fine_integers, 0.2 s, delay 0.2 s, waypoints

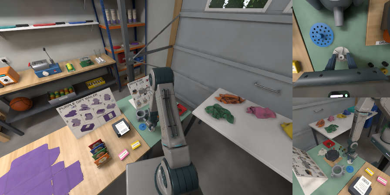R 451 1 24, 0 0 -100, 47 -88 0, 34. Base. Camera 5 135 821, 72 -13 -68, -18 -98 0
45121,93,2423,30430,7662,-25,3364,0,0,0

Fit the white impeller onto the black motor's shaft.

45129,101,2811,30469,7723,192,0,9,-1,1
